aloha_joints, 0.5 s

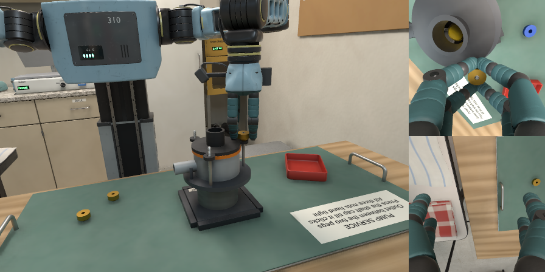R joints 112 54 -102 103 -76 93 138, 471 -234 243, 0 0 -100, 0 100 0, 112, tips 19 -66 131, 19 66 131, -19 66 131, -19 -66 131. L joints 96 60 -98 97 -87 87 -164, 494 300 156, 0 0 -100, -94 35 0, 0, tips 19 6 131, 19 -6 131, -19 -5 131, -19 7 131. Torso joints 743. Base. Camera 966 146 322, -93 15 -33, 17 98 -4
[1.674, 1.048, -1.711, 1.698, -1.527, 1.513, -2.856, 0.00, 0.019, 0.006, 0.131, 0.019, -0.006, 0.131, -0.019, -0.005, 0.131, -0.019, 0.007, 0.131, 1.949, 0.937, -1.782, 1.792, -1.335, 1.617, 2.407, 1.00, 0.019, -0.066, 0.131, 0.019, 0.066, 0.131, -0.019, 0.066, 0.131, -0.019, -0.066, 0.131, 0.743, 0.000, 0.000, 0.000]

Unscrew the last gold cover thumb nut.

[1.675, 1.047, -1.715, 1.697, -1.525, 1.510, -2.103, 0.00, 0.019, -0.023, 0.111, 0.019, 0.036, 0.095, -0.019, 0.035, 0.096, -0.019, -0.034, 0.097, 1.947, 0.939, -1.783, 1.794, -1.337, 1.615, 2.408, 1.00, 0.019, -0.066, 0.131, 0.019, 0.066, 0.131, -0.019, 0.066, 0.131, -0.019, -0.066, 0.131, 0.744, 0.000, 0.000, 0.000]
